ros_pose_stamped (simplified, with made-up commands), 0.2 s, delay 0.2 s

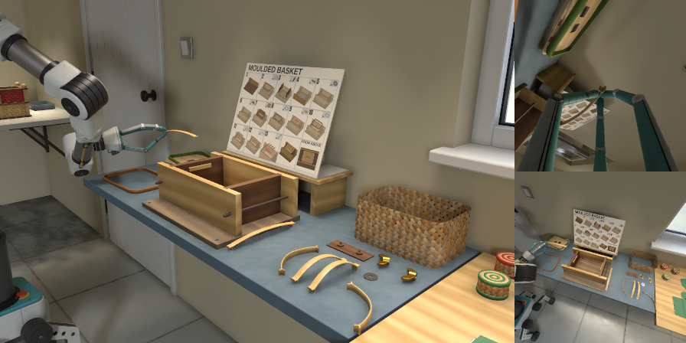R 546 -318 167, 90 -42 10, 2 27 96, 0, tips 0 -9 199, 4 3 199, -5 3 199. Base. Camera -358 -1635 483, 69 66 -28, 69 -72 0
pose: {position: {x: 0.5459, y: -0.3176, z: 0.1673}, orientation: {x: 0.514, y: 0.431, z: 0.315, w: 0.671}}
gripper: {position: 0.0002}
thumb: {thumb_x: 0.0000, thumb_y: -0.0087, thumb_z: 0.1991}
index: {index_x: 0.0043, index_y: 0.0031, index_z: 0.1991}
middle: {middle_x: -0.0046, middle_y: 0.0030, middle_z: 0.1991}
base: {forward: 0.0000, left: 0.0000, turn_left: 0.000}

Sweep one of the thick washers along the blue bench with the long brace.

pose: {position: {x: 0.5465, y: -0.3195, z: 0.1663}, orientation: {x: 0.514, y: 0.432, z: 0.315, w: 0.671}}
gripper: {position: 0.0049}
thumb: {thumb_x: 0.0000, thumb_y: 0.0046, thumb_z: 0.1943}
index: {index_x: -0.0068, index_y: -0.0086, index_z: 0.1931}
middle: {middle_x: 0.0074, middle_y: -0.0077, middle_z: 0.1931}
base: {forward: -0.0007, left: -0.0004, turn_left: 0.000}
